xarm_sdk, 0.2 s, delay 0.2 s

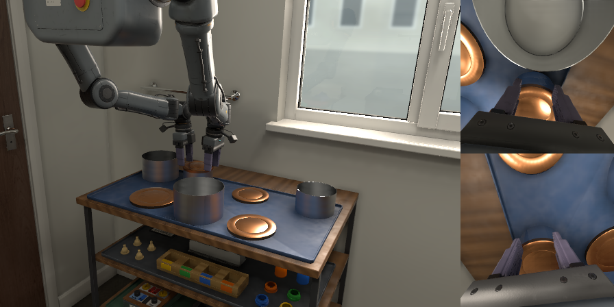R 505 -32 91, -1 7 -100, -100 -7 0, 56. L 498 90 91, 0 -7 -100, 100 8 0, 56. Base. Camera -704 -762 576, 84 45 -29, 48 -88 3
right.set_servo_cartesian([505.5, -32.1, 91.0, 179.9, 4.2, -85.7])
right.set_gripper_position(506)
left.set_servo_cartesian([498.5, 89.6, 91.1, -179.8, 4.2, 94.6])
left.set_gripper_position(508)
base.move(0.0, 0.0, 0.0)

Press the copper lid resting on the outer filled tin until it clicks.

right.set_servo_cartesian([504.3, -32.0, 93.1, 179.9, 4.1, -85.8])
left.set_servo_cartesian([498.2, 89.6, 95.3, -180.1, 4.1, 94.6])
left.set_gripper_position(507)
base.move(0.5, 0.1, 0.0)
